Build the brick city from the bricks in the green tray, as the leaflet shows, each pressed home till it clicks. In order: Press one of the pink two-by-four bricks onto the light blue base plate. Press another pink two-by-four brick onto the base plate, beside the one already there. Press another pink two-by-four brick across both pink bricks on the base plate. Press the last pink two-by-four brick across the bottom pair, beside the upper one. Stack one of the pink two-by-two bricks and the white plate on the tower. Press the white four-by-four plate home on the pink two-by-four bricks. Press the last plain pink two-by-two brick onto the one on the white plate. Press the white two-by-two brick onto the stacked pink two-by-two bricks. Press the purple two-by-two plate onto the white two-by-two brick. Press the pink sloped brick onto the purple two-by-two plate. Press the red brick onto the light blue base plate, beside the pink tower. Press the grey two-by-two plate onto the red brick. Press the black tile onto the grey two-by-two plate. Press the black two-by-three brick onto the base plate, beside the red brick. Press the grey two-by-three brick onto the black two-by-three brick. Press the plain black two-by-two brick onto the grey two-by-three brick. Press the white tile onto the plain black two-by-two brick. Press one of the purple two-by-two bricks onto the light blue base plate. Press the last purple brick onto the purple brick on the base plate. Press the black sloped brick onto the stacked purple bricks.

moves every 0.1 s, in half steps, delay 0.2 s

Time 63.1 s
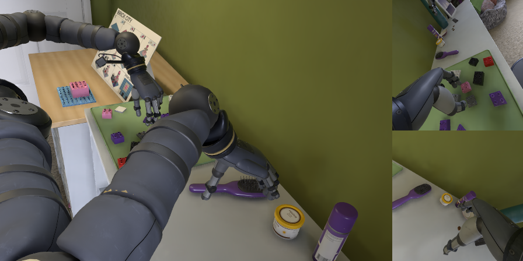C534 R529613365500600500596500526096t515488623i521606624m504606625r487607622l472604602e476569283 L476642469499600500433500574042t515482624i523425626m507425625r490460566l478461560e387592512

L504524494
hold
hold
hold
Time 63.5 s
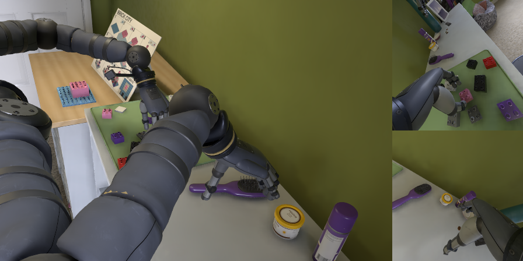C534 R529613365500600500596500526096t515488623i521606624m504606625r487607622l472604602e476570283 L480649463499600500440500580042t515482624i523425626m507425625r490460566l478461560e394596509

L499510503499498498500
L498522505501496497500
L497526503
L498524501
